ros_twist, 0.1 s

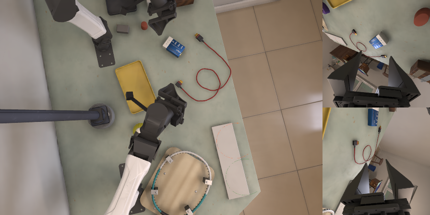R 278 19 158, 68 51 -52, 17 58 80, 49. L 299 274 118, 32 -51 -80, 30 86 -42, 75. Camera 214 -108 976, 3 10 -100, 98 -21 1

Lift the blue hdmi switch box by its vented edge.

right_twist: {linear: {x: 0.000, y: 0.000, z: 0.000}, angular: {x: 0.00, y: 0.00, z: 0.00}}
right_gripper: {position: 0.049}
left_twist: {linear: {x: 0.002, y: -0.019, z: -0.014}, angular: {x: 0.38, y: -0.25, z: -0.50}}
left_gripper: {position: 0.075}
